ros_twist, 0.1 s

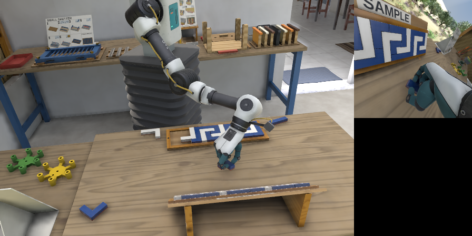R 484 -448 867, 0 0 -100, -45 -89 0, 8, tips 18 30 107, 18 62 108, 6 44 63, -10 42 56, -22 41 51. Base. Camera 705 -1176 1536, -42 74 -52, 89 45 -8

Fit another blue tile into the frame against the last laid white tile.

twist: {linear: {x: -0.002, y: 0.004, z: 0.003}, angular: {x: 0.00, y: 0.00, z: 0.00}}
gripper: {position: 0.000}
thumb: {thumb_x: 0.000, thumb_y: 0.000, thumb_z: 0.000}
index: {index_x: 0.000, index_y: 0.000, index_z: 0.000}
middle: {middle_x: 0.000, middle_y: 0.000, middle_z: 0.000}
ring: {ring_x: 0.000, ring_y: 0.000, ring_z: 0.000}
little: {little_x: 0.000, little_y: 0.000, little_z: 0.000}
cmd_vel: {linear: {x: -0.067, y: -0.049}, angular: {z: 0.07}}
